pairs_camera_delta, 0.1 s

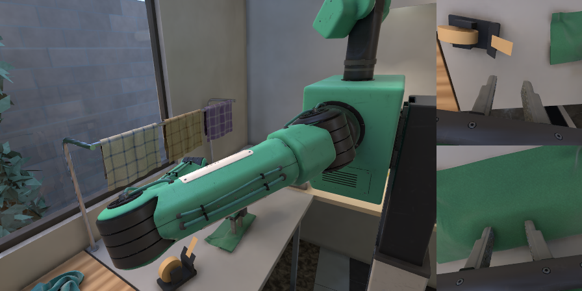R 83 359 1066, 6 94 34, 55 -32 77, 43. L -62 266 825, 6 94 34, 76 -27 60, 35. Base. Camera 730, -5 -94 -34

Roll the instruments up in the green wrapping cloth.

R: position x=+7 y=+2 z=-4 rotation rx=+0.1 ry=+0.0 rz=+0.0 | L: position x=+0 y=+0 z=+0 | base forward=+0 left=+0 turn_left=+0.0
